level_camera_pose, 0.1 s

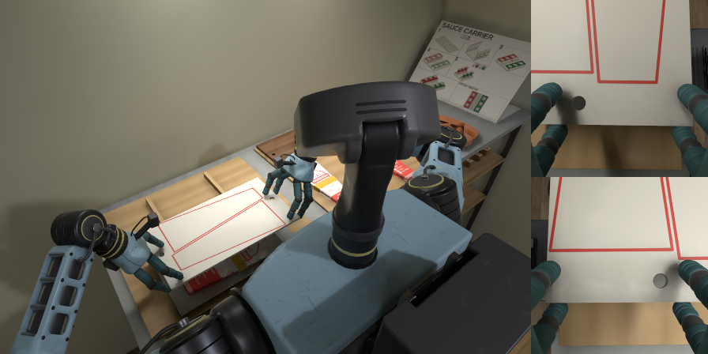R 22 647 669, -41 87 -28, -57 0 82, 90, tips 19 -53 131, 19 53 131, -19 54 130, -19 -53 131. L -254 646 479, 40 87 29, 57 1 -82, 89, tips 19 53 131, 19 -52 131, -19 -53 131, -19 53 131. Base. Camera 1562, -2 64 77, 100 4 0
R506662417459587472443500582090t500500500i500500500m500500500r500500500 L436662370540587529557501418089t500500500i500500500m500500500r500500500 B500500500

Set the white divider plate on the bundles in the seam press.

R506664415459587471443501582090m500500501r500501501 L439664368541587529557500418089i500499500m500498500r500499500
